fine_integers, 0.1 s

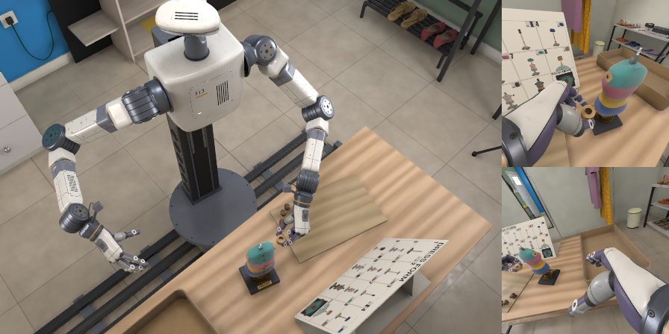R 380 -433 286, 20 74 -64, 97 -26 0, 96, tips 15 -12 123, 21 106 124, 4 106 125, -13 107 122, -28 104 102. L 560 1 166, -10 -66 -75, -99 16 0, 13, tips 15 -27 124, 15 -66 125, 6 -45 63, -10 -42 56, -22 -42 51. Base. Camera 1061 -454 1673, -45 29 -84, 55 84 0
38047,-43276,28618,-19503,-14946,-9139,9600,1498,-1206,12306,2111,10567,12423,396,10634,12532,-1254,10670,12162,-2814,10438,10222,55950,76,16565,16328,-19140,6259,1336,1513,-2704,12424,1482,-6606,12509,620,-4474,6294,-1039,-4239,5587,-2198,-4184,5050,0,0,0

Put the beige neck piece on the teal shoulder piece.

38077,-43249,28630,-19505,-14943,-9139,9600,1492,-1200,12307,2112,10562,12425,393,10631,12533,-1256,10666,12164,-2814,10435,10224,56166,-985,21765,15494,-19677,5941,0,1641,-4795,11816,1784,-4643,11888,620,-4477,6287,-1062,-4261,5573,-2155,-4184,5034,-9,-4,-3
